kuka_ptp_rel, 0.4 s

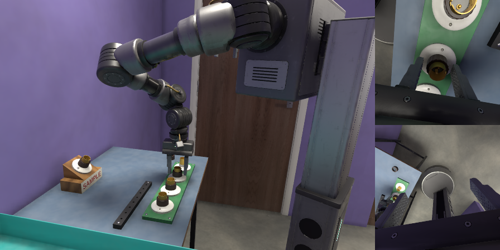R joints 150 25 -138 117 -52 40 -172, 453 -239 485, 0 0 -100, -26 -97 0, 110. L joints 73 26 -121 118 -62 -31 -57, 338 195 45, 0 0 -100, 82 57 0, 49. Torso joints 860. Camera -242 795 453, 65 -72 -26, -74 -68 4

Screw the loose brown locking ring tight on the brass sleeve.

R: PTP_REL {A1 -0.08, A2 -0.06, A3 0.08, A4 0.10, A5 0.06, A6 -0.12, A7 0.20}
L: PTP_REL {A1 -2.88, A2 1.21, A3 4.37, A4 -0.31, A5 -3.87, A6 -0.92, A7 47.59}
SET_torso({t1 0.9})
